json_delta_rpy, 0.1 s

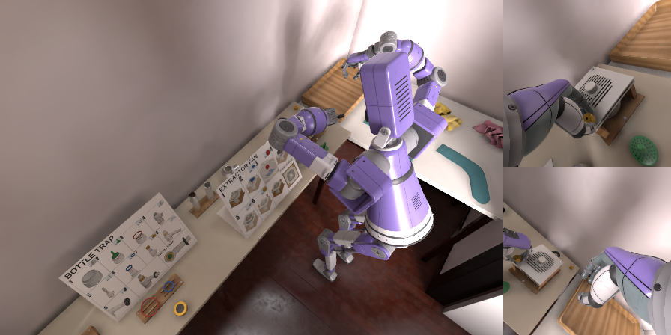R 444 -300 1184, 0 0 -100, 96 30 0, 27, tips 15 26 124, 24 68 125, 6 67 125, -10 40 66. L 448 -66 972, 0 1 -100, -97 23 0, 17, tips 16 -29 125, 24 -60 125, 6 -62 126, -10 -43 56. Base. Camera -111 815 2097, 43 -37 -82, -67 -74 -2

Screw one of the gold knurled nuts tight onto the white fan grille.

{"left": {"rotation": {"roll": 0.1, "pitch": -0.1, "yaw": -10.6}, "grip": 0.03, "thumb": {"thumb_x": -0.4, "thumb_y": -2.2, "thumb_z": -1.7}, "index": {"index_x": -0.3, "index_y": 1.3, "index_z": -0.9}, "middle": {"middle_x": 0.0, "middle_y": 1.2, "middle_z": -0.8}}}
